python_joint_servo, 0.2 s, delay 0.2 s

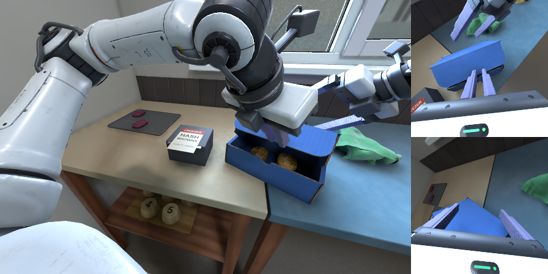R joints 101 20 -79 64 -71 63 28, 637 31 165, 32 66 -68, 39 -75 -54, 123. L joints 125 39 -88 123 -93 78 68, 458 66 174, 63 -23 -74, -34 -94 0, 16. Torso joints 278. Base. Head 34 33. Camera 144 50 350, 69 48 -54, 57 -82 0
right.servo_j([1.771, 0.346, -1.380, 1.111, -1.242, 1.108, 0.482])
right.gripper.move(0.123)
left.servo_j([2.179, 0.681, -1.540, 2.143, -1.623, 1.357, 1.191])
left.gripper.move(0.016)
torso.move(0.278)
base.move(0.000, 0.000, 0.000)
head.move(0.601, 0.570)

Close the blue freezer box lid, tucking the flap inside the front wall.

right.servo_j([1.693, 0.227, -1.370, 0.939, -1.209, 1.124, 0.325])
left.servo_j([2.177, 0.682, -1.541, 2.142, -1.624, 1.354, 1.189])
